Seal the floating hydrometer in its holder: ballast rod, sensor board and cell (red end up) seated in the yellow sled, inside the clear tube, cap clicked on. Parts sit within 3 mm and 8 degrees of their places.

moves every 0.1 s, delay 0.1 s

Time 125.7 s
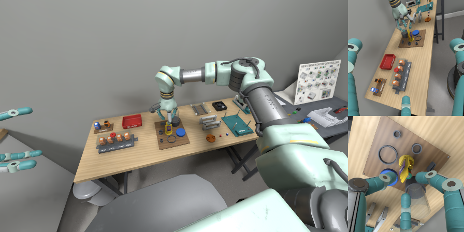C545 R493614361499600500477500597039t500473647i523513646m474515647e560542339 L407565292570542558566491426142t500582647i571459647m429459647e363586204

hold
R501501499t500505500i497498500m505498500
R501504499
R501509498i497498500m505498500
R501512499t500503499m503498499
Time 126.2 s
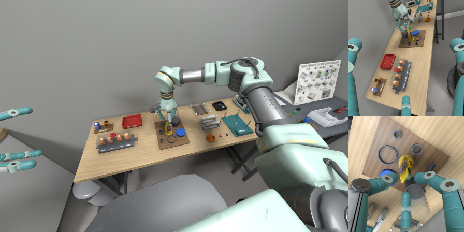C545 R493615361499600500477500597031t500478647i520512646m478513647e560542339 L407565292570542558567491426142t500582647i571459647m429459647e363586204

R502511499t500508497i491494496m510494496
R502508499t500499500i499499500m501499500
R501504499t500497501i501501501m499500501
R501502499
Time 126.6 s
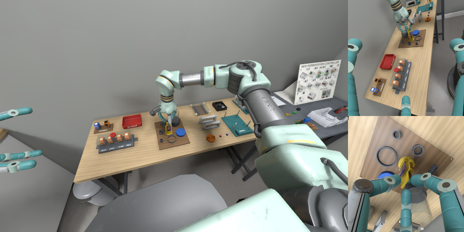C545 R493619361500600500477500597024t500480646i517510646m482510646e560545340 L407565292570542558567491426142t500582647i571459647m429459647e363586204

hold
hold
hold
Rt500504500i497498500m503498500
Rt500505500i496498500m504498500
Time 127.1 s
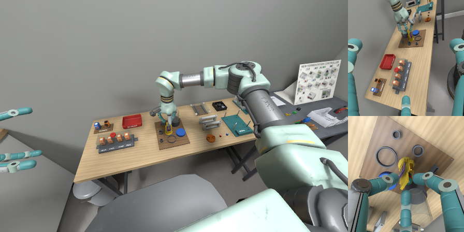C545 R493619361499600500477500597027t500478647i518511646m481511646e559545340 L407565292570542558567491426142t500582647i571459647m429459647e363586204

Rt500505500i496497500m504498500
Rt500505500i496497500m504498500
Rt500505500i496497500m504498500
Rt500505500i496498500m504498500
